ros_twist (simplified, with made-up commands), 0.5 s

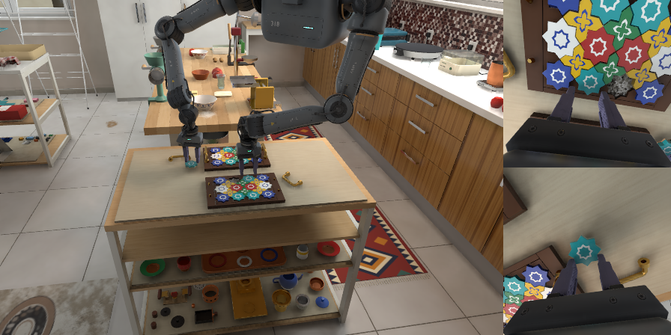R 304 -330 46, 0 0 -100, 49 -87 0, 39. L 245 -71 51, 0 0 -100, 71 -71 0, 45. Base. Camera 1217 621 785, -70 -49 -51, -58 81 2

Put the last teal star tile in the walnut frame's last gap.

right_twist: {linear: {x: -0.016, y: 0.184, z: 0.101}, angular: {x: 0.00, y: -0.01, z: 0.23}}
right_gripper: {position: 0.034}
left_twist: {linear: {x: -0.187, y: 0.076, z: 0.072}, angular: {x: 0.00, y: 0.01, z: 0.00}}
left_gripper: {position: 0.045}
cmd_vel: {linear: {x: 0.000, y: 0.000}, angular: {z: 0.000}}
